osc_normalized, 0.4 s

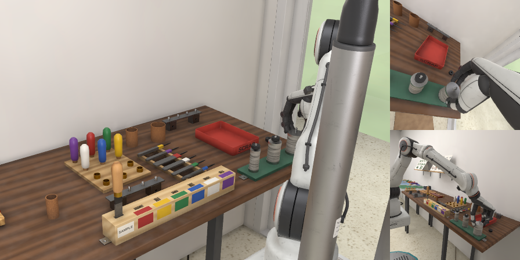R 467 -528 892, 3 0 -100, 97 -25 3, 50, tips 21 31 177, 34 102 178, 9 102 178, -14 57 94, -31 56 84. Base. Camera -352 689 1512, 68 -62 -40, -66 -75 4

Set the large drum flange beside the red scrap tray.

[-0.001, -0.002, 0.036, 0.000, 0.000, 0.000, 0.55, 0.006, 0.083, -0.016, -0.006, -0.038, -0.006, -0.002, -0.041, -0.012, 0.001, 0.001, -0.037, 0.009, 0.008, -0.035, 0.000, 0.000, 0.000]
